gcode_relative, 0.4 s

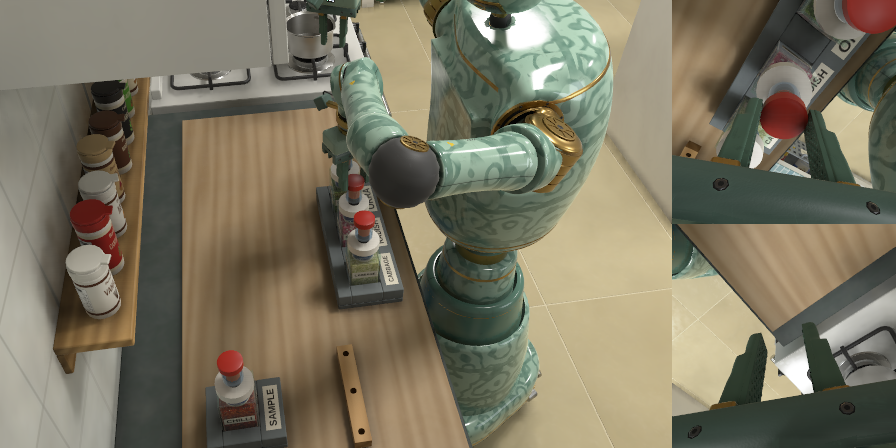R 300 -339 243, 1 0 -100, 91 -41 1, 32. L 330 88 199, 0 0 -100, -93 -36 -1, 37. Base. Camera 517 1010 1037, -11 -69 -71, -99 16 0

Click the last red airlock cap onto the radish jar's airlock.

T2 G91 G1 X-0.2 Y0.2 Z4.1 A0.0 B0.0 C0.0 S19.7
